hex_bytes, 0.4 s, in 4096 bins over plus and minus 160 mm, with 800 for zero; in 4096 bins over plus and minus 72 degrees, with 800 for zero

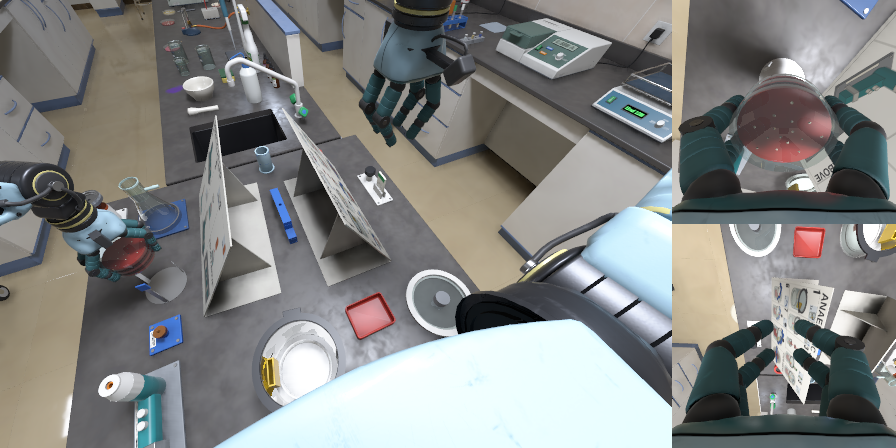R 92 232 347, 0 100 0, -89 0 -45, 21, tips 19 -18 131, 19 19 131, -19 19 131, -19 -19 131. L -448 492 262, 1 100 -1, 62 0 78, 78, tips 19 47 131, 19 -47 131, -19 -46 132, -19 46 132. Base. Camera 1543, 0 82 58, 100 0 0

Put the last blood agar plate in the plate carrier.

8097FD7FE800800800CF78008008008008008008008008008008008007FE7F18178008047F06E67F87F480180D80280580D7FF80080D7F77FF800800800
